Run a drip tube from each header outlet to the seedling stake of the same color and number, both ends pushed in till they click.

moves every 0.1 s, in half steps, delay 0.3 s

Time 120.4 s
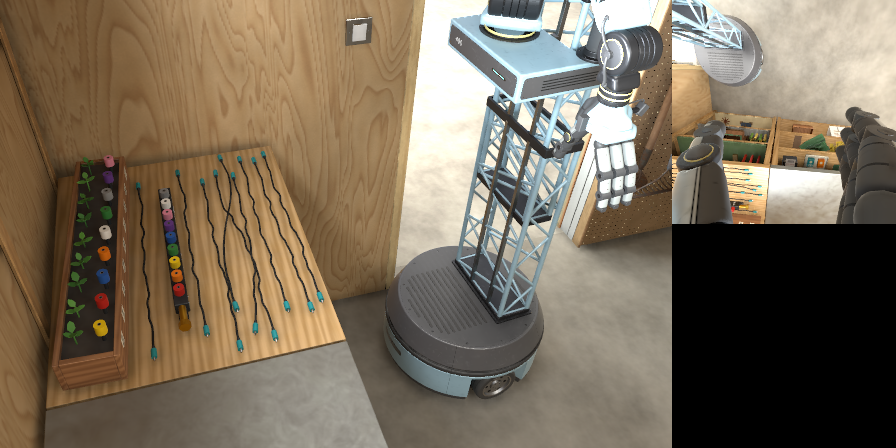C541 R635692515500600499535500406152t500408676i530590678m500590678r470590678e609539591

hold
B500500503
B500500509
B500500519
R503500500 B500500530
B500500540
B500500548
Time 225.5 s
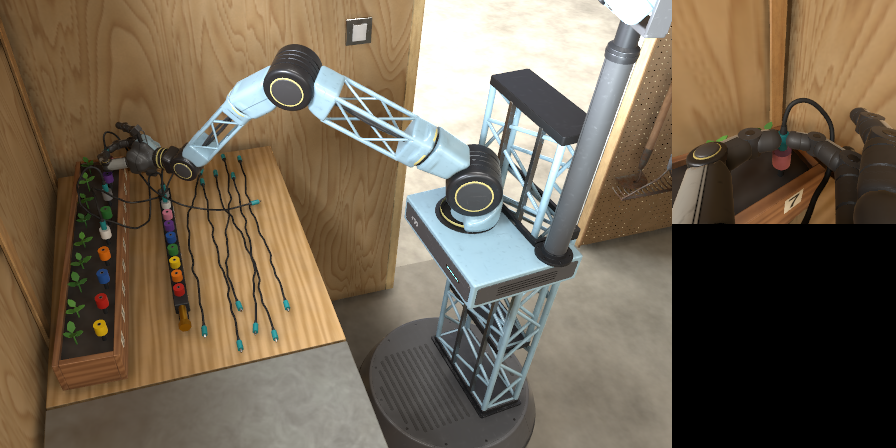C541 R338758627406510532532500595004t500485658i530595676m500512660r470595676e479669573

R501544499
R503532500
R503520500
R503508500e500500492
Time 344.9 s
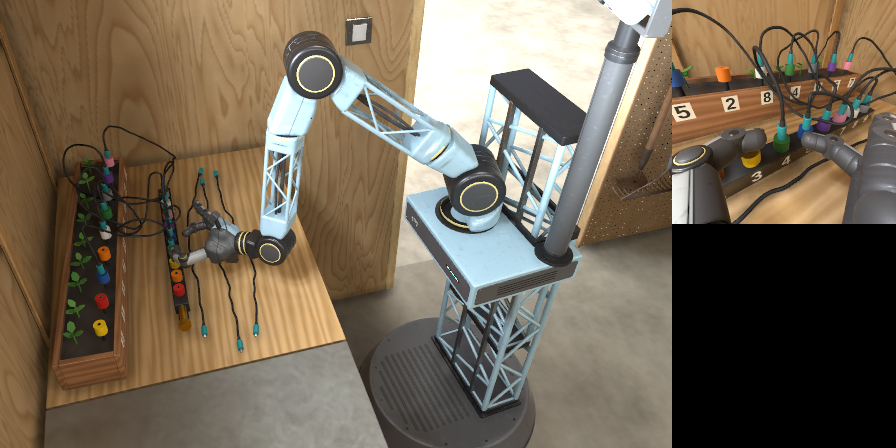C541 R403775551406522526526500596045t500465659i530618663m500533661r470625657e492648550

R516464496495500483500
R516464496495500483500m500500501
R517464495495500483500
R517464495497500481500t500500499
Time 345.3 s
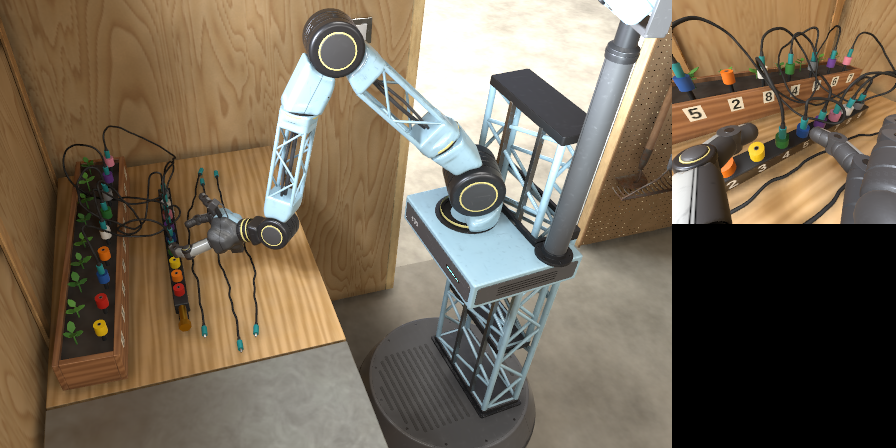C541 R406768550409533525526500596070t500453673i530625657m500546676r470625657e503636552

R520458495497500479500
R524446494493500471500
R527438494490500468500
R517448506483500472500t500500501
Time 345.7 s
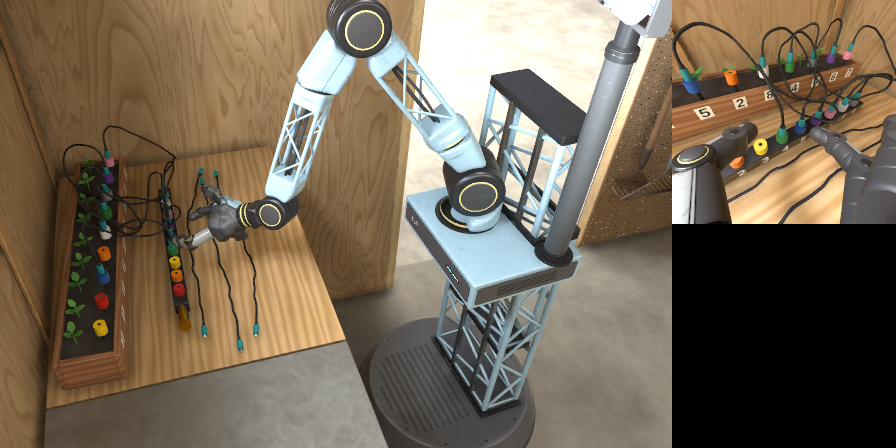C541 R410761549414545524527500596070t500452674i530625657m500546677r470625657e516625553

R496470522478500479500
R474498537471500483500
R466516542467500484500t500502497m500498497e485508540
R471510537465500483500t500505492m500495492e486508532
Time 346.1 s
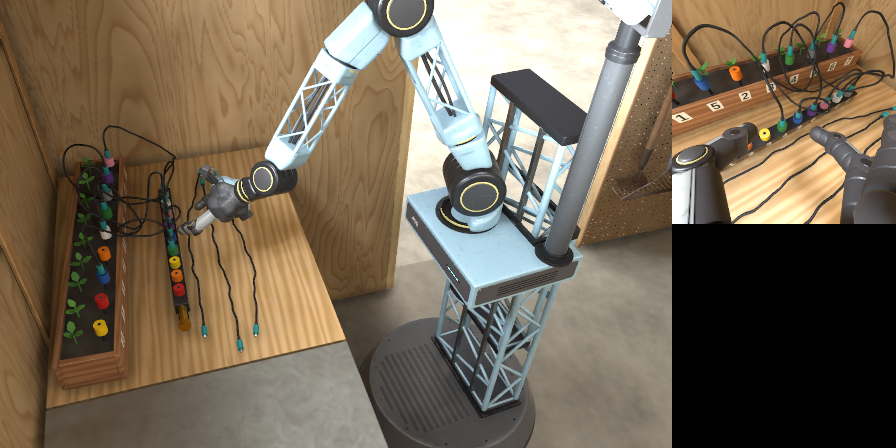C541 R415749549425564518527504596070t500452674i530625657m500546677r470625657e536614554

R483496520468500480500t500508487m500492487
R499484499467502479500t500510486m500491487
R509482481468506477500t500510490m500491491
R521488478475510479500m500490496
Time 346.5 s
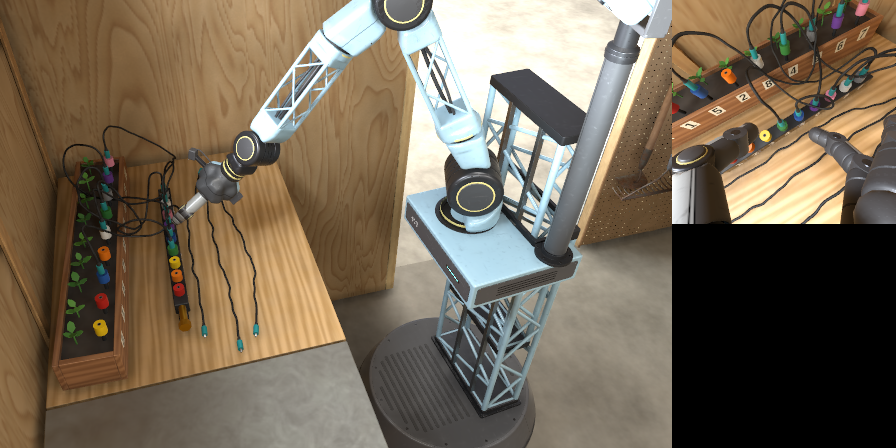C541 R410751555432573505528520594064t500455672i530625657m500543673r470625657e534615559

R529492476482512481500m500490499
R534496477485514481500t500502500m500495500
R539502475487518480500t500503501m500495500
R545506469487522477500t500505502m500496500
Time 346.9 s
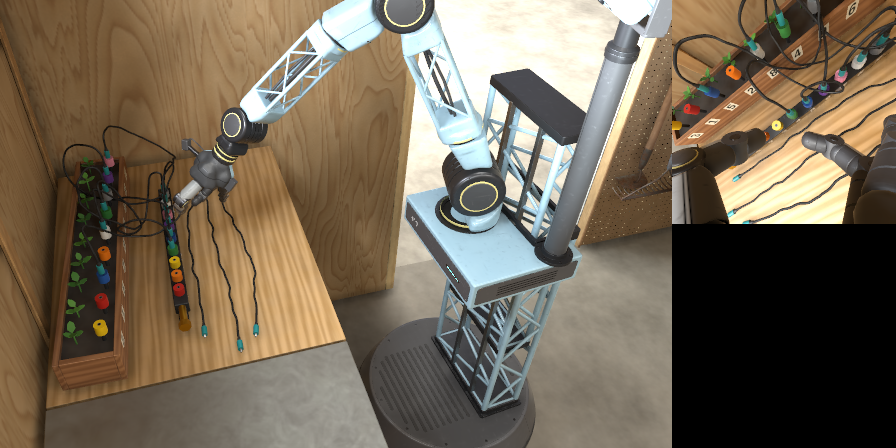C541 R412748552445583490538535586038t500468657i530625657m500529660r470625657e537613551

R553508460487524477500t500506501
R557510453486524475500m500498500
R561514445484526474500t500504500
R565516438484526474500t500500499m500498499
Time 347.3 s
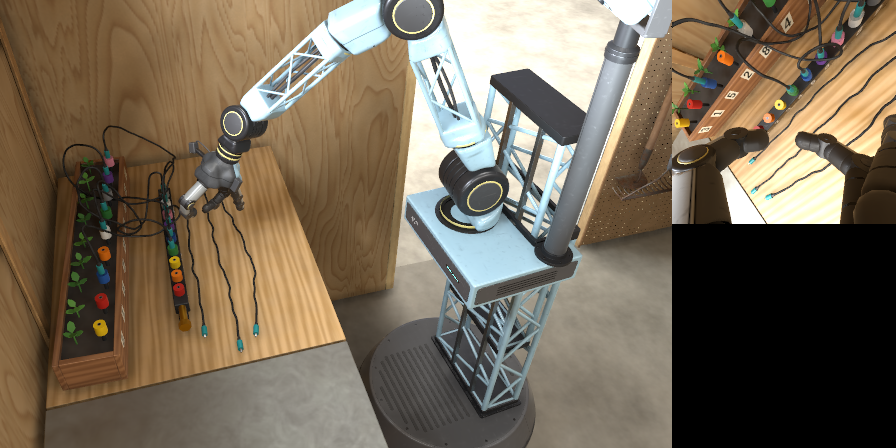C541 R421749546456589488555537575028t500471658i530625657m500523660r470625657e540612543

R570518431484526474500t500505497i500496504m500488495r500497503
R574520427486526475500t500501500i500501500m500500501r500500499
R574520427487526474500t500501501m500503502r500501499
R573522425489526473500i500501499r500502498
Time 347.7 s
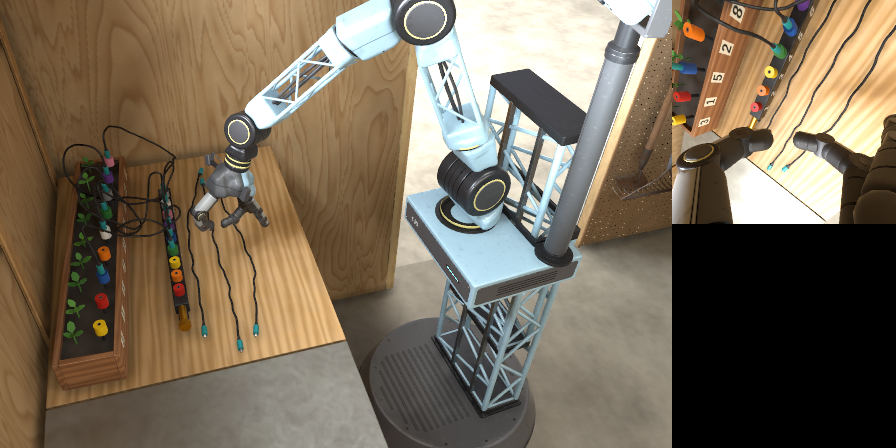C541 R435752534470594484574533559022t500475657i530625657m500520659r470625657e544612537

R563524426490528474500
R551528429493528474500i500501499m500501500e493508471
R536532427496528474500
R519536426497530473500
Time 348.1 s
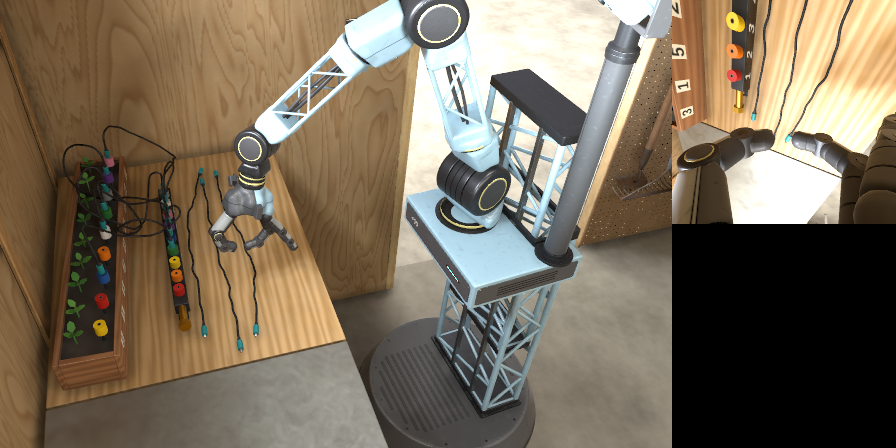C541 R450756519484597480589523539021t500476658i530624658m500520660r470625657e548611532

R508546425498528474500
R499554428501526477500
R497556446502520482500
R499552463501512489500
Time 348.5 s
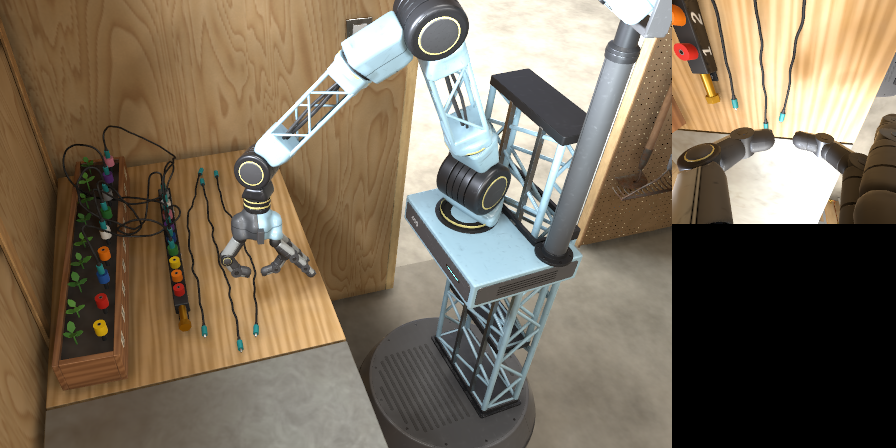C541 R457763503497598480598506518021t500476658i530623659m500521660r470625657e542616521

R499540484499506496500
R499526496
R499514499
R500504500500500500500
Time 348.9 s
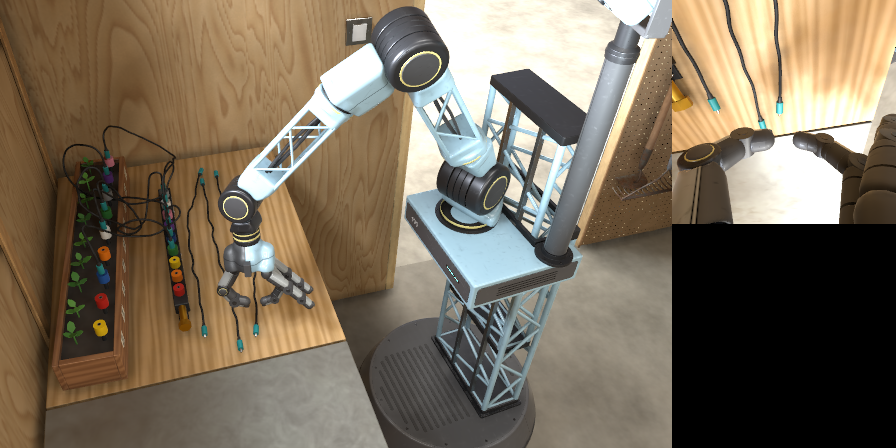C541 R457775493506598481600495505021t500476658i530623659m500521660r470625657e533624512

hold
hold
R497520500501498501500
R496544501504496502500
